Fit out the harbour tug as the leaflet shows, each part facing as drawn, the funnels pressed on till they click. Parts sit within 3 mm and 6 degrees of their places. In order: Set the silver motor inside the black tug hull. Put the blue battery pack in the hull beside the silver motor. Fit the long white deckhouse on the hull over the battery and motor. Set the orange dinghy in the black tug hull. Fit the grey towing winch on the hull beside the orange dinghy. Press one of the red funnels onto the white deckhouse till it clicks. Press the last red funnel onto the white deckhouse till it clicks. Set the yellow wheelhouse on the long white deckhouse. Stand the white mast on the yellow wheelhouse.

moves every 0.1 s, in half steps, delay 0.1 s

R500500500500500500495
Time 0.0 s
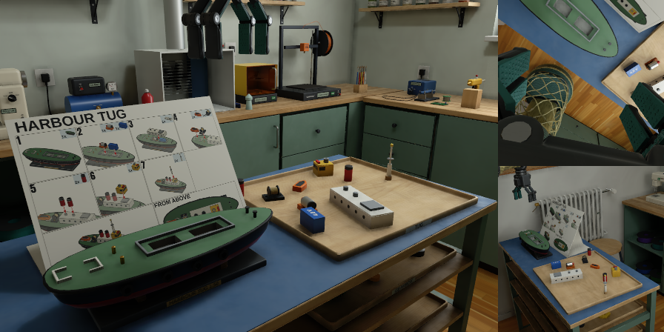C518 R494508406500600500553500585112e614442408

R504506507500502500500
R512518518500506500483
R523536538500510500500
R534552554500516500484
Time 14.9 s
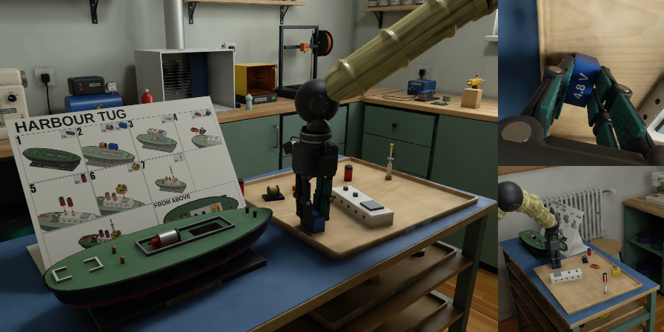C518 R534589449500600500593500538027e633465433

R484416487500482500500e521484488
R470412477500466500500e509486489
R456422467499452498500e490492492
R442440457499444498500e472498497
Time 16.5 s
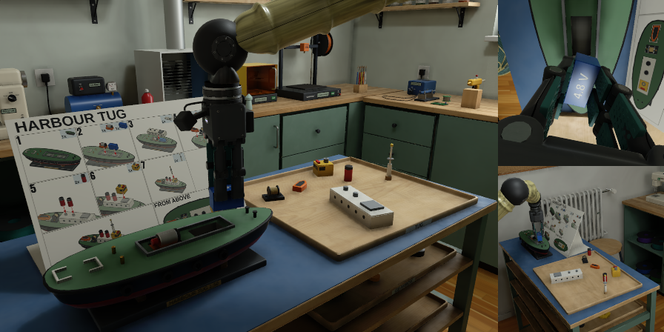C518 R488563416501600500462500592027e601469430

R471522478500472500500
R486518490500486500500
R498514497
R502508499
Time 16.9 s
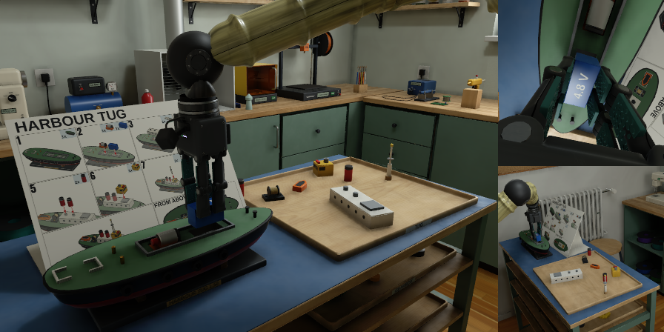C518 R481568411502600501441500581027e593472429

R502504499
R500502500
R500502500
hold
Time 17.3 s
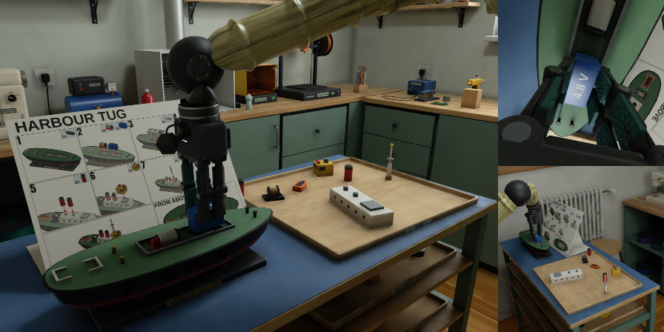C518 R481569411501600501441500581027e592473430

hold
hold
R499502498499500503500
R499504498
R502506499
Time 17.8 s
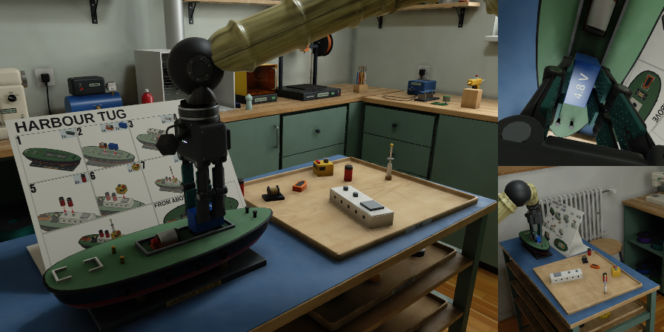C518 R481570411501600501441500581027e593473430

R500508500
R499510498
R499510498
R500510500
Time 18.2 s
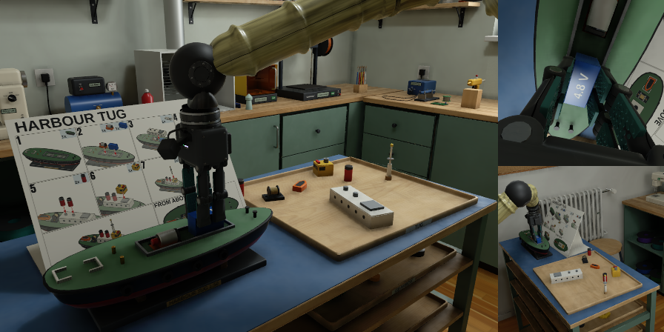C518 R481572411500600500441500581027e592474430

R500508500
R502510499
R501510497
hold
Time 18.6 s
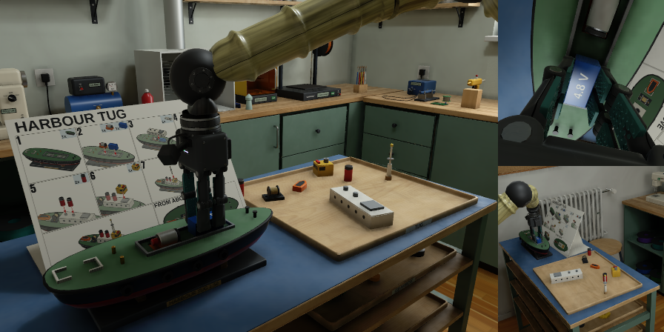C518 R481574411500600500441500581027e592474430

hold
R500502500498500501512
hold
R500500500
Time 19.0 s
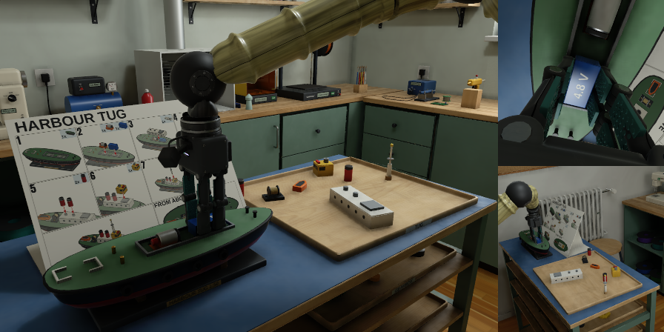C518 R481575411500600500441500581032e592475431

hold
hold
hold
R502482499e506498501
R507464503502504499500e516490502
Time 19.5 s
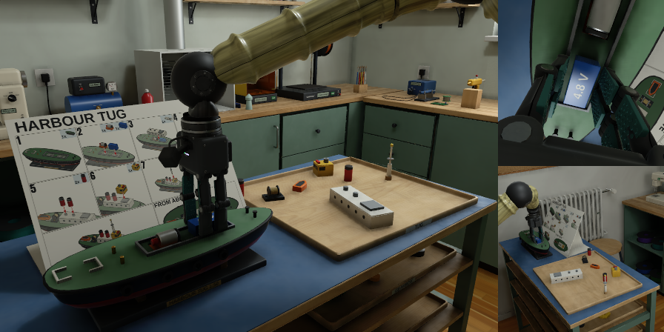C518 R481575411500600500441500581039e592475431

R528452520502518499500
R551452536500534500500
R572466550500546500500
R582486558500552500506e585486515
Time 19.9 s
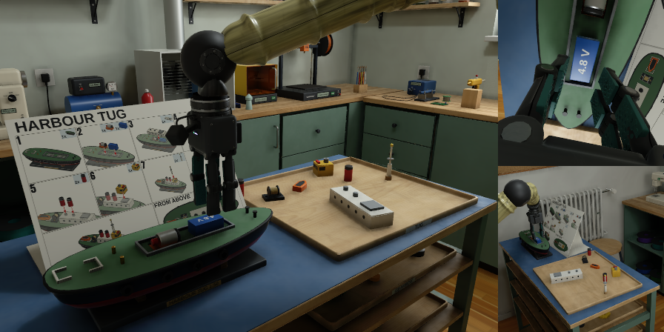C518 R487566415500600500452500588039e600471431

R583500560500554500500e586496517
R583508560499554498510e581498513
R585510559501554497500e580498512
R582510558502554499507e576500509
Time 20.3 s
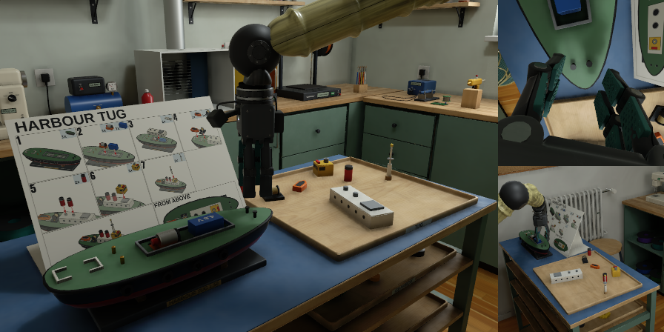C518 R505565428499600500491500600053e619469435

R583512560502554499500e578502508
R585512559501554497507e578504505
R583512560501554497500e577506504
R582512558502554499506e575506500
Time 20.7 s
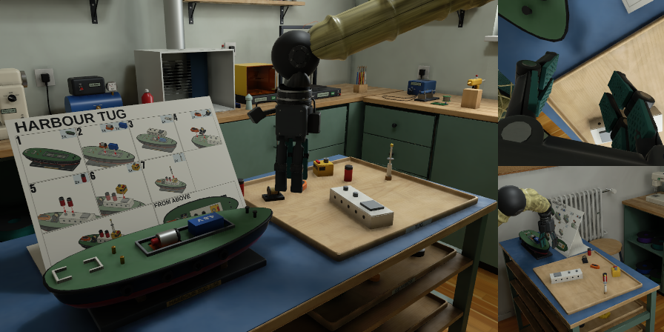C518 R524568441499600500531500595067e637470437

R585512559502556499500e574508499
R585510559501556497500e573510497
R583512560501554497500e569512495
R580514559502552499500e566512494
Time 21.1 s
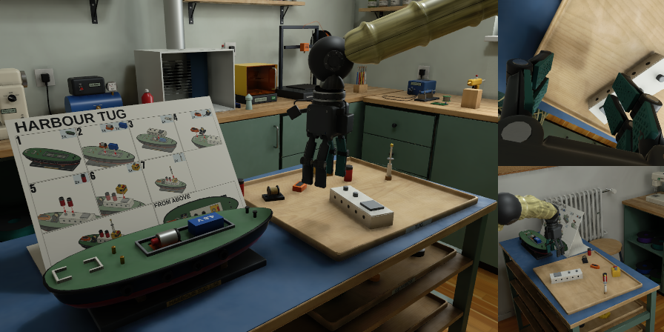C518 R542570454500600500567500574073e654472437

R577518554502550499500e559512494
R571520549501546497500e549510494
R554526538501536497500e532512498
R538530528502524499500
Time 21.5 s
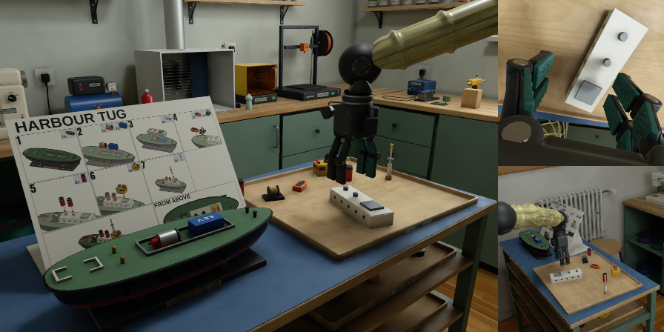C518 R559574466499600500590501545073e668475436

R519530514502512499500
R505522504
R499510498
R499502498
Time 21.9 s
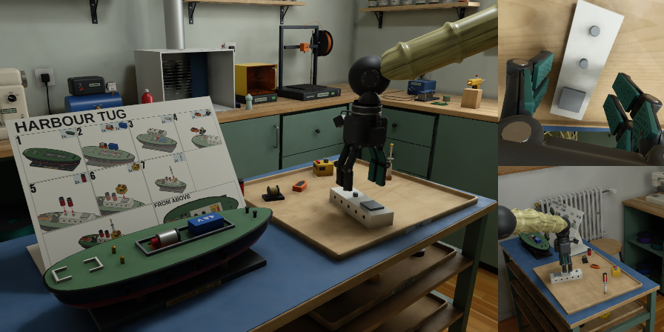C518 R564581470500600500594500534073e670477436

hold
hold
R501512497500502500500
R501526494e494508506
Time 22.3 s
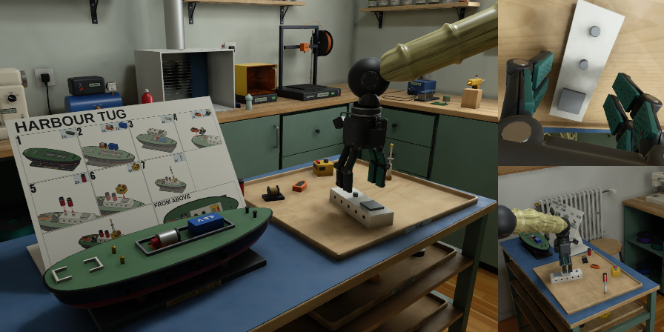C518 R564581470500600500594500534073e670477436

R501538494e492514510
R501540497e491514511
R501534497e491512508
R501524497e494508506
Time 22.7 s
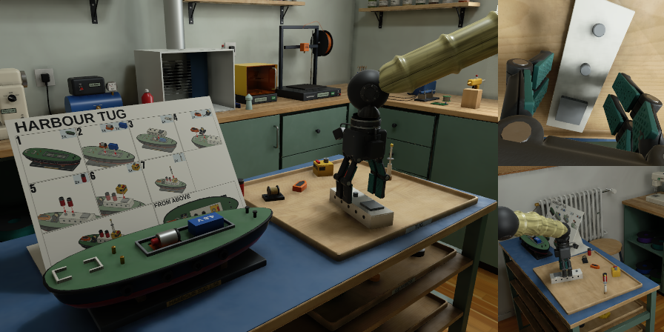C518 R564589469500600500594500533073e668479438

R500510500e498506504
R500502500e498502501
Re498502501
R499498498500502500460
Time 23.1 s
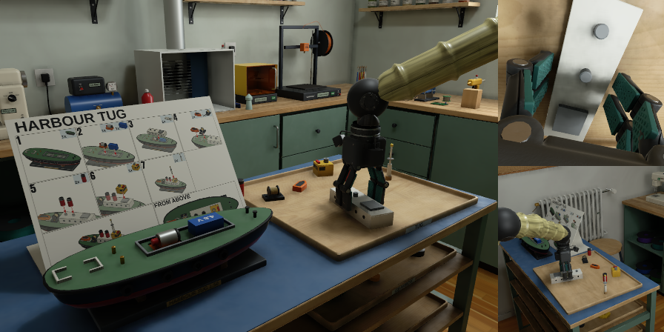C518 R564592469500600500594500533073e668481439

R499498498500502500460
R501500497502500499460
R502500499502500499460
R500500500500500500490
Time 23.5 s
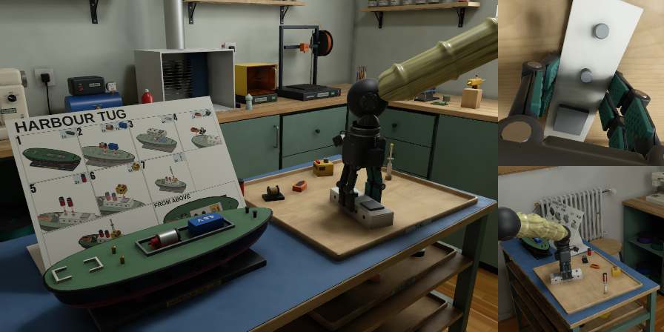C518 R564592469500600500595500532056e667480439

R500500500500500500490
R499500498500500500490
hold
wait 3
R499480498
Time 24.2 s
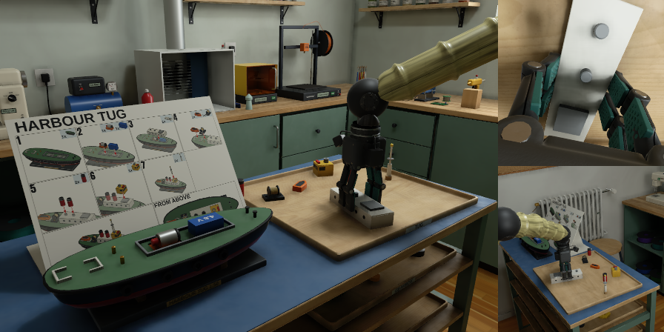C518 R564592469500600500595500532056e667480439

R496458498502496499500e509490492
R484430487502488499500e506482487
R468416473500480500500e493474486
R444420460500468500500e472470490
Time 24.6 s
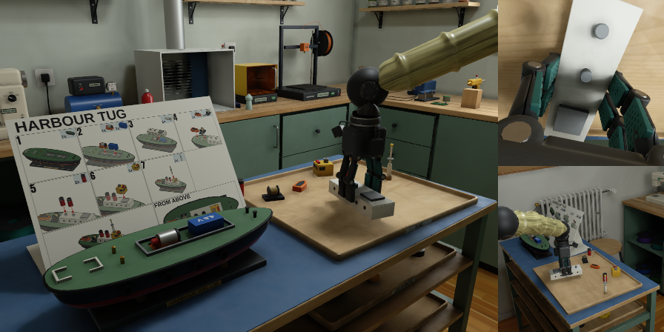C518 R563584468500600501593500536056e669478437

R430438448499458498500e452472496
R420456441499452498500e437476499
R414470440498448501500e433482501
R412476436498448501500e427484503
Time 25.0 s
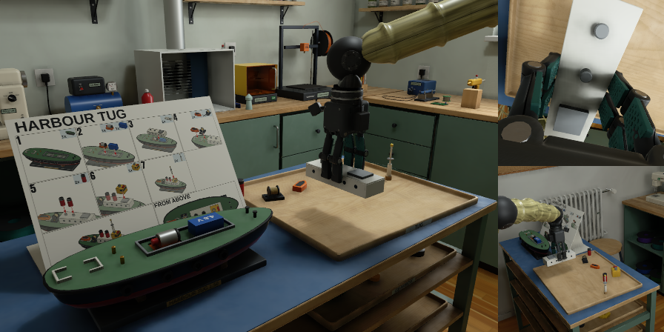C518 R549570458501600501579498562056e659471435

R412480436498448501500e425486502
R411484435498448501500e422488499
R412484436498448501500e423492496
R412482436498448501500e422492495
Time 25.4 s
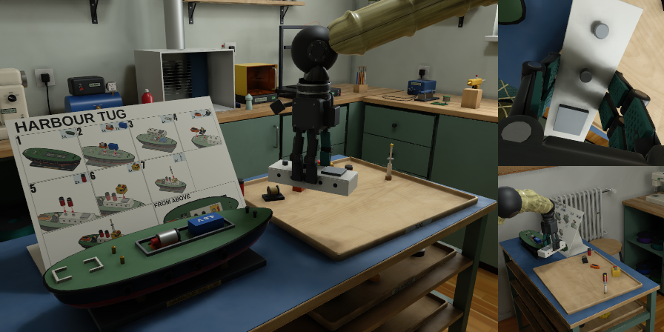C518 R529565444501600501549499587056e642468435

R411482435498448501500e421494493
R411482435499448503500e420496491
R412484436499448503500e420498488
R412482436498446501500e416500486
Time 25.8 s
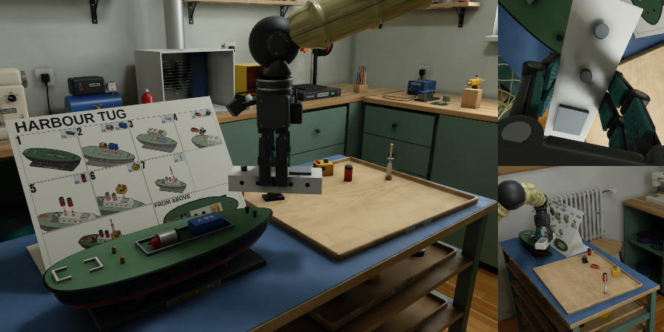C518 R510561431501600501512499599056e623466433

R412484436498448501500e418506485
R409488436498448501500e416508482
R412494436498448501500e415512480
R417504440499450503500e418516482
